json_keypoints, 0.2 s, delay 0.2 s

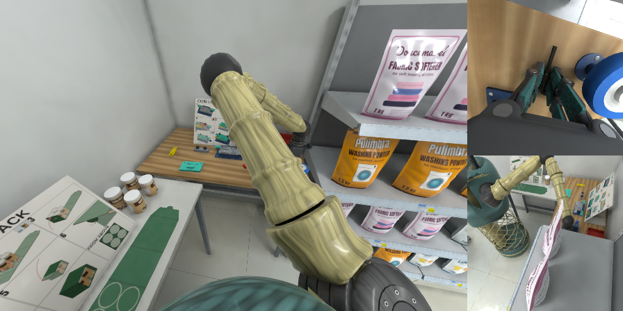R 530 -656 18, 0 0 -100, -74 67 0, 16. Base. Head -30 38. Camera 123 -43 603, 68 -40 -61, -51 -86 0
{"arm": {"points": [529.6, -655.5, 137.9, 543.0, -667.8, 17.9, 516.3, -643.5, 17.9]}, "base": [0.0, 0.0, 0.000], "head": [-0.532, 0.663]}

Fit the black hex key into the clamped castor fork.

{"arm": {"points": [529.2, -655.5, 130.6, 539.6, -664.9, 10.6, 518.8, -646.0, 10.6]}}
